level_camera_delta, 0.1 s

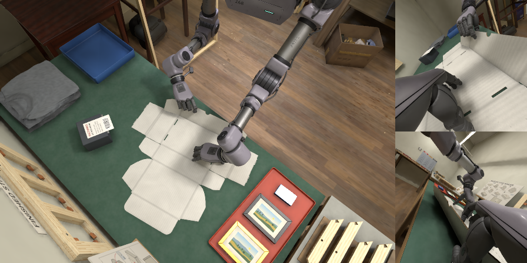R -4 1012 594, 20 88 -43, 32 -48 -82, 32, tips 15 14 111, 24 78 112, 5 44 74, -11 40 66, -27 37 60. L 85 1030 372, 1 100 -1, 89 -1 -45, 96, tips 15 13 123, 26 -106 124, 5 -106 124, -16 -106 122, -40 -102 103. Base. Camera 1047, 3 90 43, 100 -3 0

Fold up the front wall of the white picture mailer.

R503480486484505496501t501500500i500500500m500500499r500500500l500500500 L502513502500500499500t500499501i500500500m500500501 B500500500
